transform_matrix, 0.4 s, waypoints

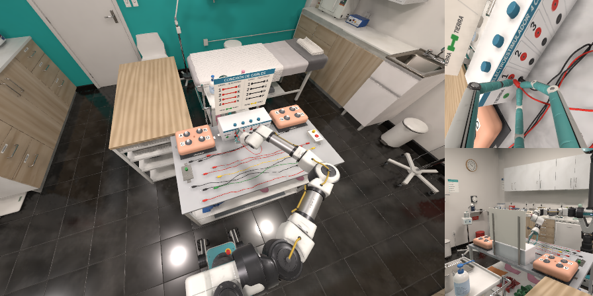R 772 -323 83, 70 4 -71, -71 -3 -70, 15, tips 0 -22 200, 8 6 201, -8 6 201. Base. Camera 149 -29 971, 53 -14 -84, -27 -96 0
matrix: 0.051 -0.714 0.698 0.772 -0.999 -0.034 0.039 -0.323 -0.004 -0.699 -0.715 0.083; gripper: 0.015; thumb: 0.000 -0.022 0.200; index: 0.008 0.006 0.201; middle: -0.008 0.006 0.201
base: 0.000 0.000 0.000

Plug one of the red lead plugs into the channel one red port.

matrix: 0.051 -0.713 0.699 0.780 -0.999 -0.034 0.039 -0.322 -0.004 -0.700 -0.714 0.083; gripper: 0.003; index: 0.000 0.005 0.199; middle: 0.000 0.005 0.199
